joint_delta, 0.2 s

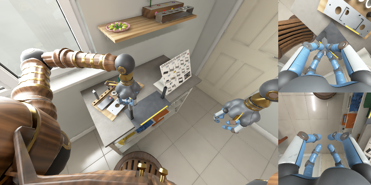R joints 91 84 -89 139 86 -95 47, 426 -410 249, 0 0 -100, 100 2 0, 38, tips 0 -29 179, 28 0 179, 0 29 178, -28 0 179. L joints 50 87 -87 142 89 -95 -39, 434 146 270, 2 2 -100, 66 75 2, 14, tips 0 17 176, 16 0 176, 0 -17 176, -17 0 176. Torso joints 428. Base. Camera 109 14 806, 60 13 -79, 21 -98 0

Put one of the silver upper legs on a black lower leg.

R500500500500500500500501t500500500i501500500m500499499r501500500 L503495495501492503517486t500478484i467500474m499533476r534499474 B500500500
